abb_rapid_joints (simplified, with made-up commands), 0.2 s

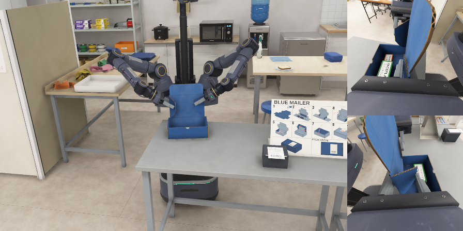R joints 49 49 53 107 1 43 -99, 443 -92 171, 1 85 -53, 100 1 3, 55. L joints 39 42 40 112 22 38 -116, 427 60 172, 2 -86 -51, -100 -1 -4, 11. Torso joints 539. Base. Camera 2368 -19 912, -92 -3 -39, -1 100 -5
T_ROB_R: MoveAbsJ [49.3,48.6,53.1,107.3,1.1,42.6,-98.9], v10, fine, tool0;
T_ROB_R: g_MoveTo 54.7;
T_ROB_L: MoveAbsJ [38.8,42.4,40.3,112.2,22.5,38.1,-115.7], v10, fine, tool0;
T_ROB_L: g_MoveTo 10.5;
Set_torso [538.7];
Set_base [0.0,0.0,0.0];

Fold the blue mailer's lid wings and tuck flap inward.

T_ROB_R: MoveAbsJ [48.2,49.0,53.2,108.4,1.1,40.3,-98.5], v80, fine, tool0;
T_ROB_R: g_MoveTo 14.5;
T_ROB_L: MoveAbsJ [37.6,41.5,39.4,112.2,21.7,37.9,-114.5], v30, fine, tool0;
T_ROB_L: g_MoveTo 0.0;
Set_base [0.0,-0.1,0.0];
